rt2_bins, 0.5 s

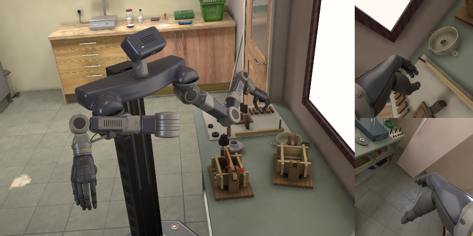R 323 -441 1150, 0 0 -100, 85 -53 0, 96, tips 15 -12 123, 21 106 124, 4 106 125, -13 107 122, -28 104 102. L 120 757 940, -6 12 -99, -78 -62 -3, 18, tips 15 -30 124, 23 -63 125, 6 -63 125, -10 -40 66, -21 -39 60. Base. Camera 1221 -790 1908, -68 56 -48, 66 75 -7

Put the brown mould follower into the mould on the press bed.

0 127 129 129 128 128 128 0 128 128 128 128 128 128 128 128 128 128 128 128 128 128 128 127 129 127 128 128 128 208 128 128 128 128 128 128 128 128 128 128 128 128 128 128 128 116 137 165
